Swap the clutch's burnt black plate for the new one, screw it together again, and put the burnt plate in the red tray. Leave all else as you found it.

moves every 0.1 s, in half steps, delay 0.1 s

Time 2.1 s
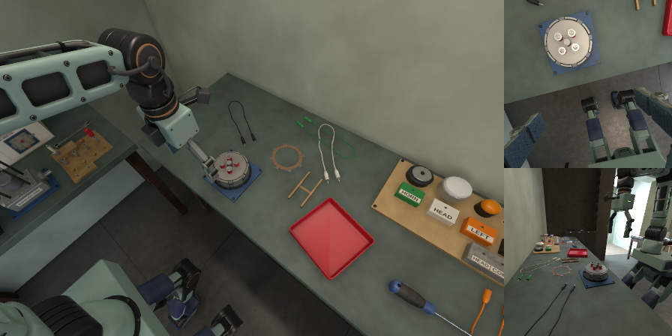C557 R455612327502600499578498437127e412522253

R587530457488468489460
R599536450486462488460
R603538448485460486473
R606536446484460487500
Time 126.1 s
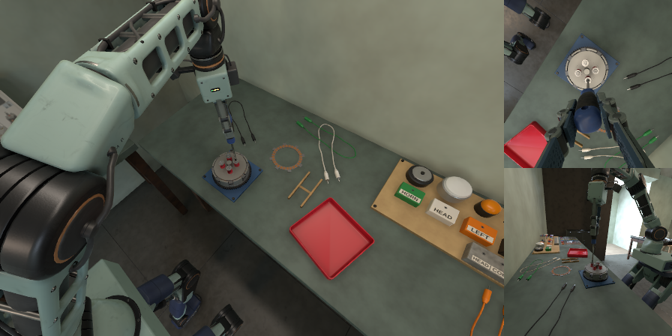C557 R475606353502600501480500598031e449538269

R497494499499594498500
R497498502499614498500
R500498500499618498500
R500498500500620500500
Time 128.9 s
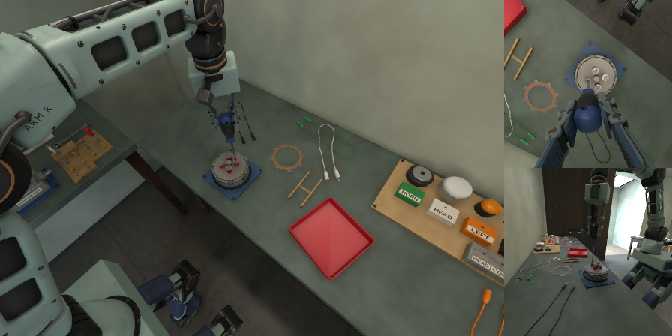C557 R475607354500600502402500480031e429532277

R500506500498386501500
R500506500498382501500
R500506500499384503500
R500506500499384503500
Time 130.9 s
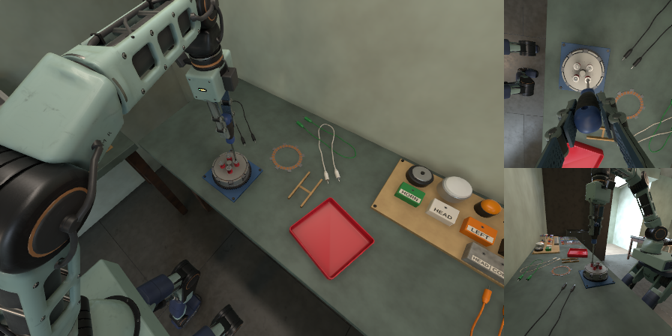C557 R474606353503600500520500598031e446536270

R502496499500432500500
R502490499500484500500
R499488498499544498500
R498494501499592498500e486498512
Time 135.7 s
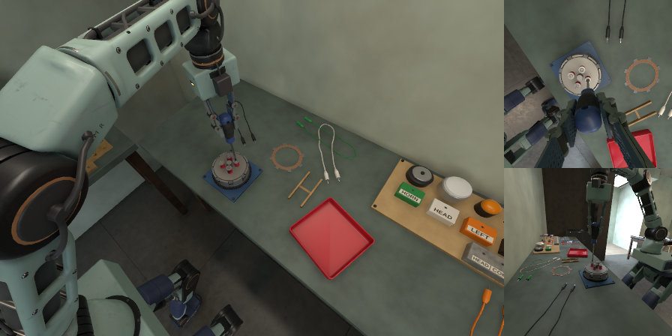C557 R474606353502600498575500566031e443536273

R503506498498384501500
R503506498498384501500
R502504499498392501500
R502496499498430501500
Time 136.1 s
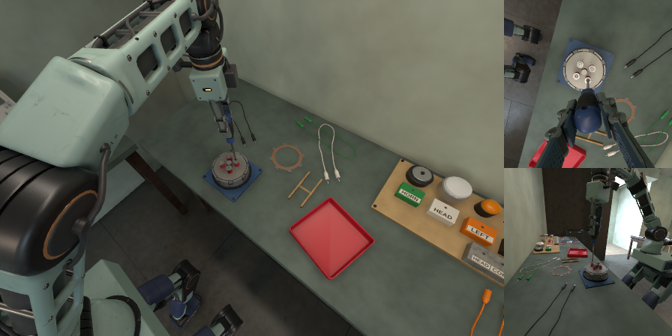C557 R474606353503600500499500600031e448537270

R502490499498484501500
R501488497499546498500
R497494499499594498500
R497498502499614498500
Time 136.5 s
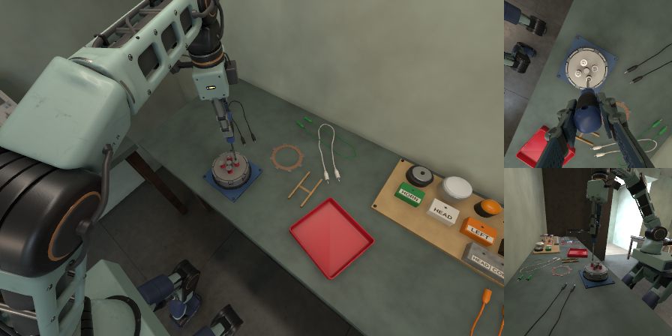C557 R475605353503600499505500600031e448537269

R498500501500616500500
R498498501502616499500
R500498500499618498500
R500498500499620498500e491498511
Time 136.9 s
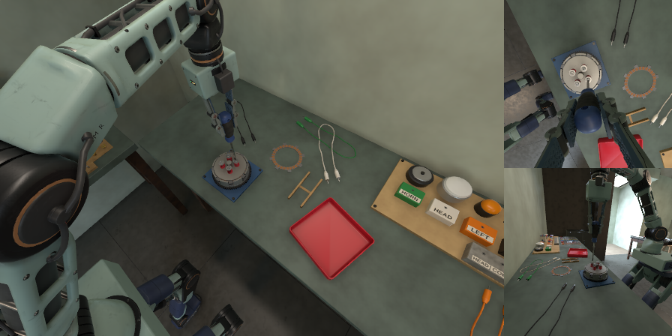C557 R474605353502600498573500568031e443536272

R501500502499620498500
R498500501500618500500
R498500501500618500500
R500498500499620498500
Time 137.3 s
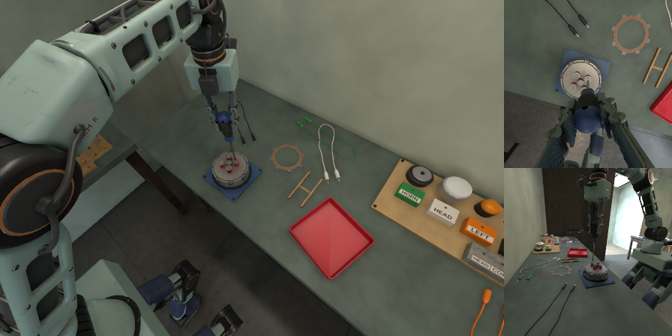C557 R474605353499600497597500475031e441535275

R501498502499622498500
R499498503501618497500
R500500500501618497500
R500498500500618500500
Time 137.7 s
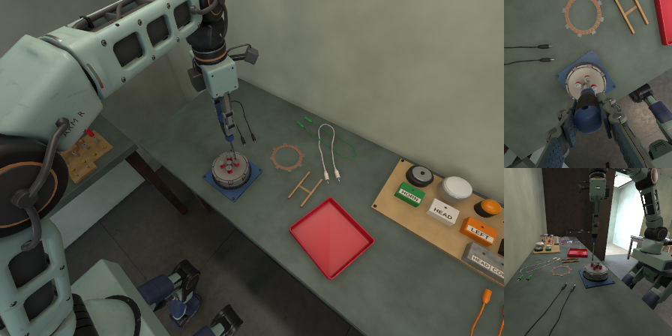C557 R474604354498600499541499409031e437534276

R501498502500620500500
R501500502499620498500
R500500500499618498500
R499500498500620500500e489494498
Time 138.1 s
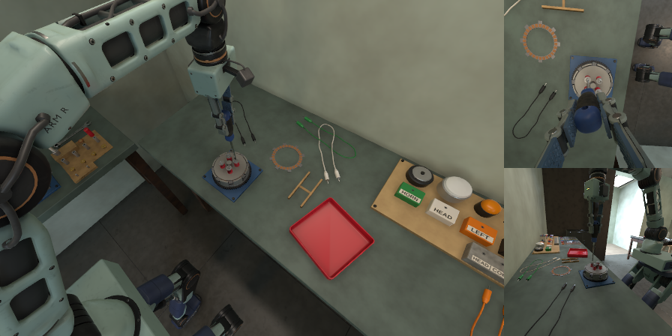C557 R474604354498600501454500411031e433533277

R502498499500616500500
R502498499499602498500
R500502500499578498500
R500510500499544498500
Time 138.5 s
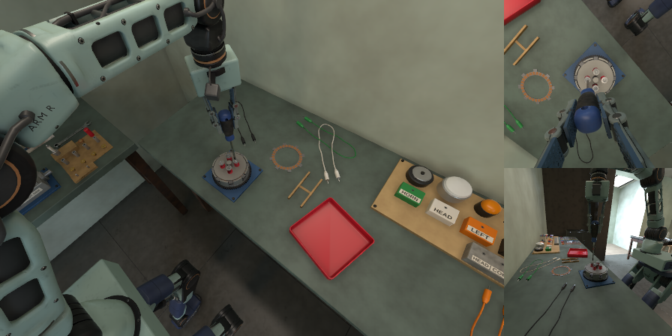C557 R475604354499600502406500465031e430532277

R500516500
R500512500500502500500
hold
hold
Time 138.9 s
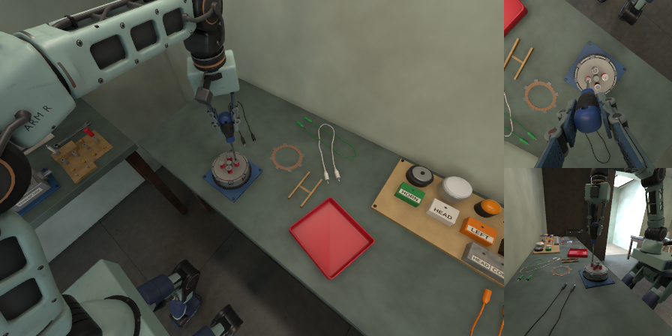C557 R475606354500600502401501484031e429532277

R502506499499450503500
R502508499499402503500
R502508499499384503500
R500508500501382502500
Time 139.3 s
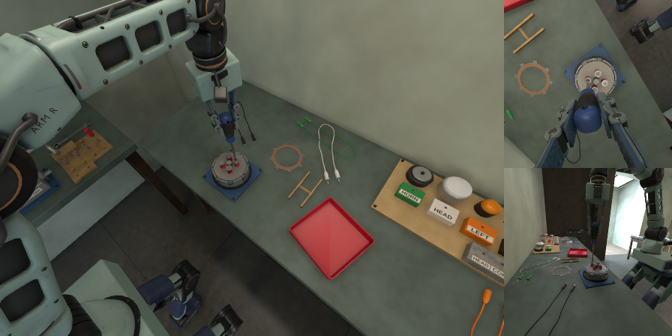C557 R475606354499600502418500442031e431532277

R500508500501380502500
R500508500500382500500
R500508500498380501500
R500508500498380501500e524508496
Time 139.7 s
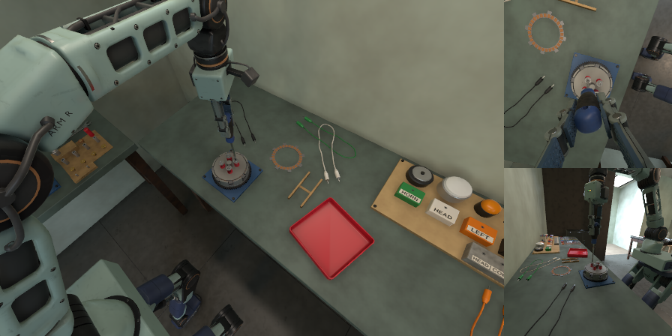C557 R475606354498600501482500402031e434533276

R501508497499380503500e524508493
R501508497501380502500e520508494
R501508497501380502500e518506495
R502508499498382501500e518506497
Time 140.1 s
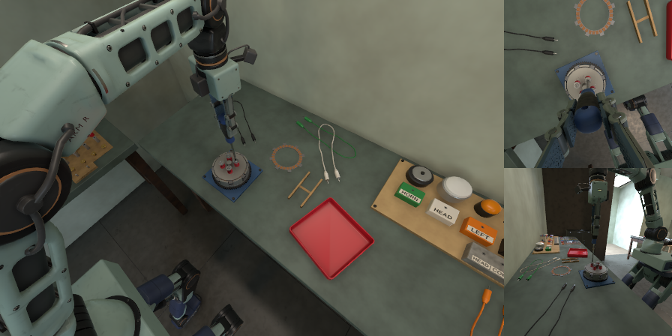C557 R474606353498600499573501431031e439535275

R502508499498380501500e519506496
R502510499498380501500
R502510499500382500500
R502510499500382500500
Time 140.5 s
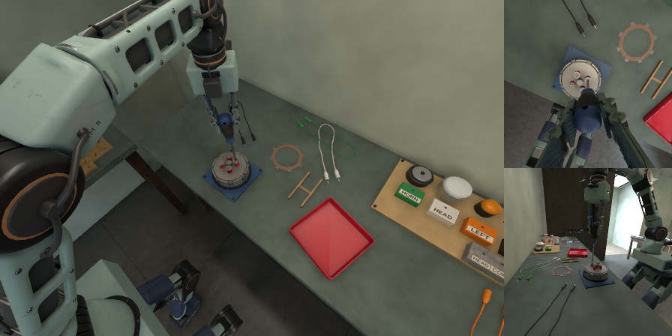C557 R474606353500600498599500512031e442536274

R502510499500380500500
R503510498498380501500
R503510498499380503500
R503510498499388503500
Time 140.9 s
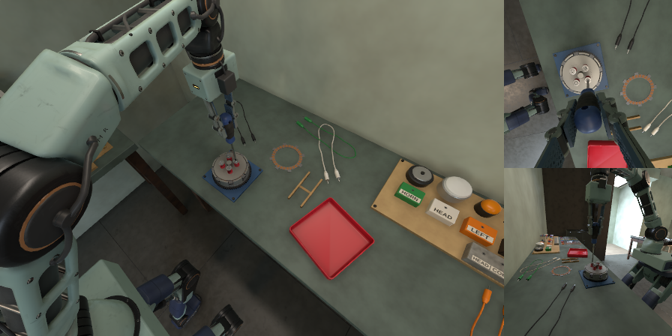C557 R475606353502600499553500585031e445536272

R502508499500432500500e519508492
R500508500497474499500
hold
hold
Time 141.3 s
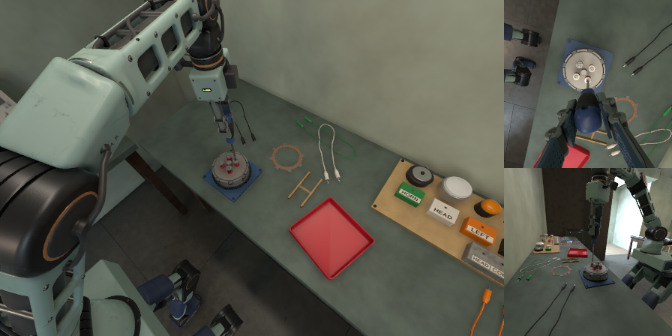C557 R475606353502600500514500599031e448537270

R502496499
R507484495
R529478475497504495500
R556484451493506490500
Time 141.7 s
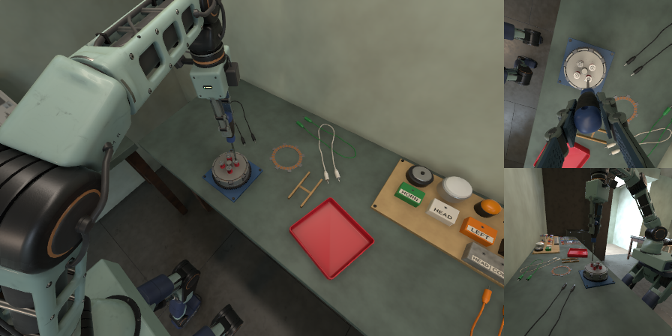C557 R476604352503600499514501599031e448537270

R577500432491508487500
R590512423489512484500
R593516421489512481500
R595520419489512481500
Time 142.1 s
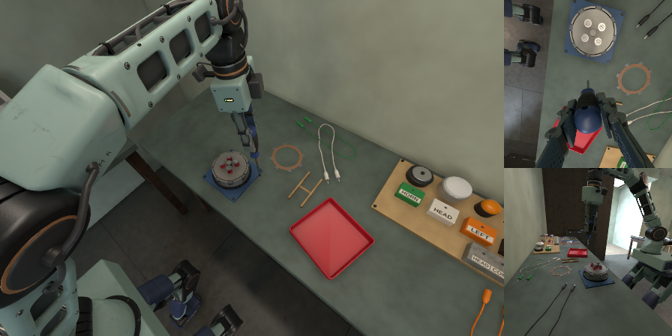C557 R490604339511599492521505598031e447535264

R595520417489512481500
R597518418489510481500
R593518421491510480500e511500478
R595520419491510480500
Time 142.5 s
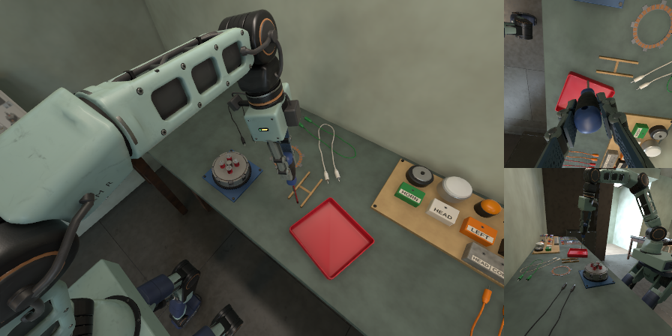C557 R514609319525595482531510594031e448534259

R597518418491510480500
R597518418491512480500
R595518419492510479500
R595520417491510477500
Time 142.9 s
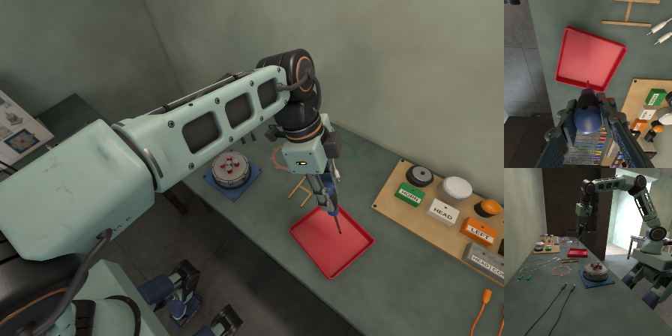C557 R535613301537589473541511591031e451535256

R594518418491510477500
R595518419492510479500
R596518421494508477500e532518487
R597518418494508477500
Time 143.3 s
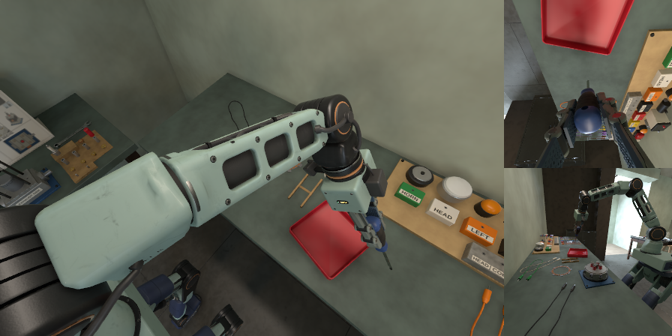C557 R555618282548580464549509587031e456537254

R595518419494508477500
R595520419494508477500
R596524421495508475500
R590532426496508476500
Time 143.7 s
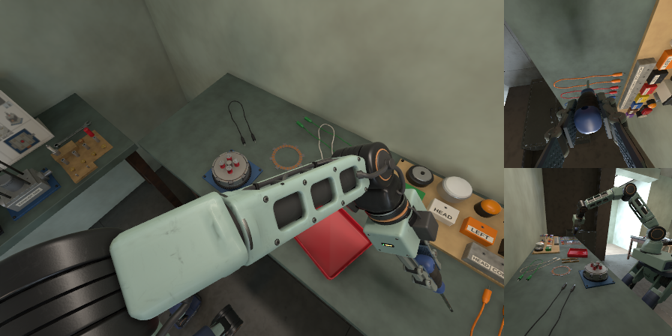C557 R576622264557570458555505583031e464543251

R569556445496504483500e543544499
R545578464496502488500e541546503
R522578482e530536508
R504564499499500496500e520526511
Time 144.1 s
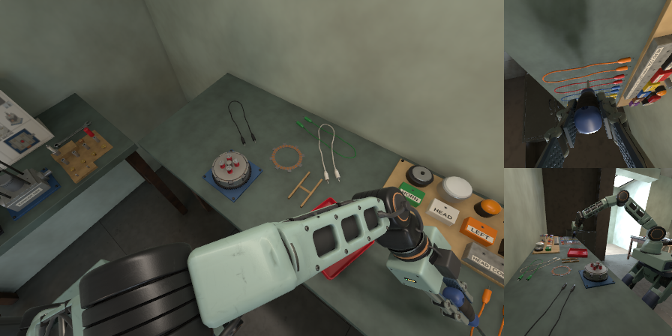C557 R589635252563562454558501581031e473552251

R492554510
R485554513
R478558518
R477566519
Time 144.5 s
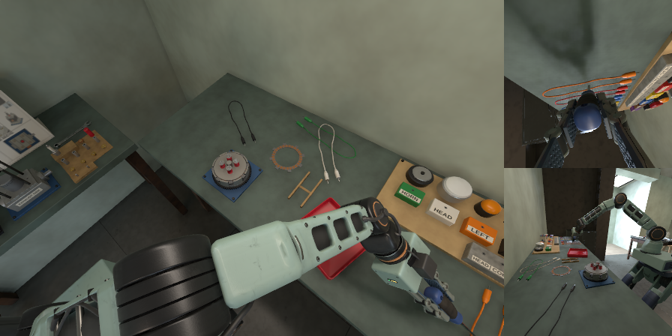C557 R587647254564561453558500581031e476557254

R480566516
R484562511
R490548507
R495534503502500503500
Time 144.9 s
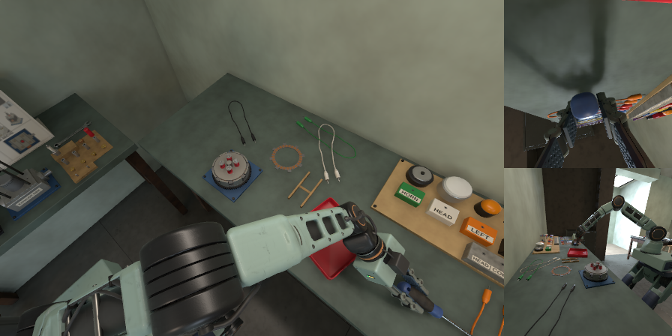C557 R583661257564561453558501581031e478561259

R498516501
hold
hold
R500502500500500500521
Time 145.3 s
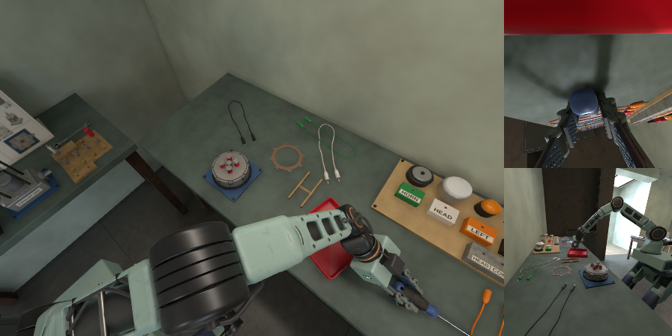C557 R583664257564562454558501581031e479563260

hold
hold
R500502500501500502500
hold
